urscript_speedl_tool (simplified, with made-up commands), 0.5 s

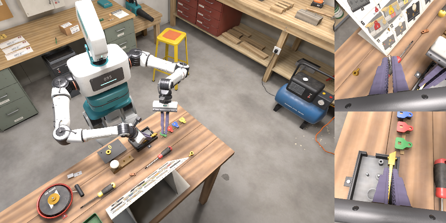R -114 1180 782, 43 82 37, 65 0 -76, 7. L -15 1024 717, -3 82 -57, -100 0 6, 9. Base. Camera 2103, 0 77 64, 100 0 0

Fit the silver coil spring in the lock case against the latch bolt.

right: speedl(in_tool([-0.004, 0.000, 0.012, 0.00, 0.00, 0.00]), a=5)
right: rq_move(255)
left: speedl(in_tool([0.000, 0.000, 0.000, 0.00, 0.00, 0.00]), a=5)
left: rq_move(255)
set_base([0.000, 0.000, 0.000])
